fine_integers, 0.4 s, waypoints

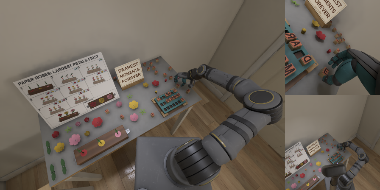R 550 -75 46, 0 0 -100, 74 67 0, 31, tips 12 17 105, 20 61 106, 5 61 106. Base. Head 1 57. Camera 10 159 737, 54 1 -84, 1 -100 0
54972,-7500,4606,-12807,-28686,-6,3121,1218,1747,10464,2021,6132,10584,490,6124,10559,0,0,0,143,9990

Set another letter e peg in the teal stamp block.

55060,-7355,4262,-12831,-28654,0,3103,1232,1721,10466,2019,6139,10582,488,6131,10556,3,1,1,143,9988
